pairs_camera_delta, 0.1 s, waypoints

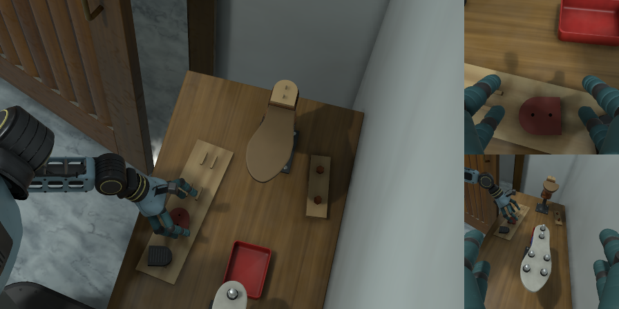R -101 438 1224, 22 -66 72, 96 2 -27, 112, tips 19 -66 131, 19 66 131, -19 66 131, -19 -66 131. L -111 133 1748, 64 41 65, -14 89 -43, 81, tips 19 48 131, 19 -49 131, -19 -49 131, -19 49 131. Base. Camera 1706, 3 -43 -90

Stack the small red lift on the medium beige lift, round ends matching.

R: position x=+0 y=-1 z=+0 | L: position x=+2 y=-2 z=+1 rotation rx=-0.4 ry=+0.1 rz=+0.4 grip=+1 thumb thumb_x=+0 thumb_y=+0 thumb_z=+0 index index_x=+0 index_y=+1 index_z=+0 middle middle_x=+0 middle_y=+0 middle_z=+0 ring ring_x=+0 ring_y=+0 ring_z=+0 | base forward=+0 left=+0 turn_left=+0.0
